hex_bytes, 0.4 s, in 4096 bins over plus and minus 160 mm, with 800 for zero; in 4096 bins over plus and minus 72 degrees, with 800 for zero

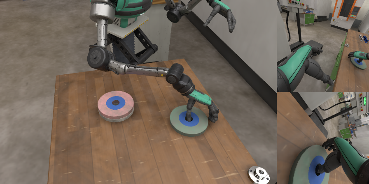R 246 663 571, 6 92 -39, 100 -3 9, 73, tips 15 3 125, 21 91 126, 4 91 126, -12 91 122, -28 93 108. L 377 466 973, -33 66 -67, -85 9 52, 96, tips 15 12 123, 21 -106 124, 4 -106 125, -13 -107 122, -28 -104 102. Camera 678, 0 67 74, 100 0 0

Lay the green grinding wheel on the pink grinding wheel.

800800800800800800A0681FA187A87FC6DD7E58007387E97FF7928017FF79A80D800800800800800800000800800800800800800800800800800800800800800800
